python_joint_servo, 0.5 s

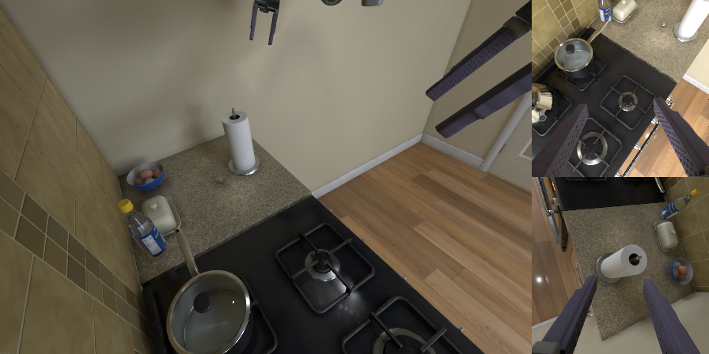R joints -31 26 55 125 74 -95 94, 219 -353 466, 48 30 -82, 85 -38 36, 56. L joints 2 85 -8 91 114 -62 125, 352 351 518, 37 -46 -81, -75 -66 3, 80. Torso joints 1041. Camera 681 495 685, -32 -67 -67, -85 51 -10
right.servo_j([-0.533, 0.460, 0.963, 2.183, 1.288, -1.664, 1.634])
right.gripper.move(0.056)
left.servo_j([0.029, 1.476, -0.131, 1.594, 1.998, -1.086, 2.186])
left.gripper.move(0.080)
torso.move(1.041)

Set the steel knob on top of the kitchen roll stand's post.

right.servo_j([-0.332, 0.446, 0.688, 2.081, 1.112, -1.641, 1.302])
